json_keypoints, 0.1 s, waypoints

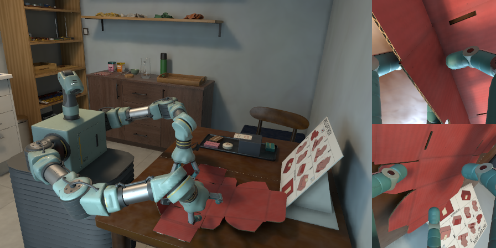R 668 -211 66, 20 69 -69, 19 67 72, 76, tips 0 -45 146, 40 23 147, -40 23 146. L 536 -4 17, 0 0 -100, 100 5 0, 28, tips 0 25 133, 18 -11 132, -18 -11 133. Base. Camera 793 -962 620, -24 91 -34, 96 27 4
{"right": {"points": [644.2, -293.9, 149.4, 658.9, -242.5, 31.8, 676.8, -178.6, 101.0], "thumb": [0.0, -45.4, 146.2], "index": [40.2, 23.2, 146.6], "middle": [-39.8, 23.2, 146.2]}, "left": {"points": [535.9, -4.2, 136.9, 560.1, -2.5, 16.9, 511.8, -4.9, 16.9], "thumb": [0.0, 24.7, 133.0], "index": [18.1, -10.6, 132.5], "middle": [-18.0, -10.6, 132.5]}, "base": [0.0, 0.0, 0.000]}

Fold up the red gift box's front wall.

{"right": {"points": [645.0, -293.5, 149.3, 659.4, -243.1, 31.1, 676.6, -178.0, 100.3], "thumb": [0.0, -45.6, 146.2], "index": [39.7, 23.3, 146.2], "middle": [-40.2, 23.2, 146.2]}, "left": {"points": [537.9, -4.1, 137.6, 559.7, -4.0, 17.6, 516.2, -3.1, 17.6], "thumb": [0.0, 23.0, 132.9], "index": [15.2, -9.1, 132.5], "middle": [-15.1, -9.1, 132.5]}, "base": [0.0, 0.2, 0.000]}
